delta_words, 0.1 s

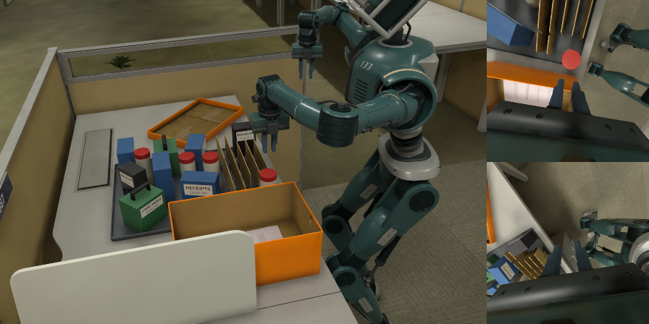R 213 631 1613, -1 100 0, 100 1 -5, 26. L 51 691 1175, -2 100 7, 98 0 20, 16. Base. Camera 949, -2 53 85, 100 4 0

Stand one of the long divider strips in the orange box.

R near 1 tipaway 0 L near 1 tipaway 0 B501498493
